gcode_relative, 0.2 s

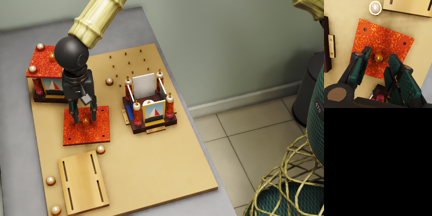R 827 -153 88, -1 0 -100, 100 4 -1, 38. Camera 691 693 1077, -7 -64 -76, -99 11 0

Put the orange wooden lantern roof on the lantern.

G91 G1 X0.2 Y-0.9 Z-10.9
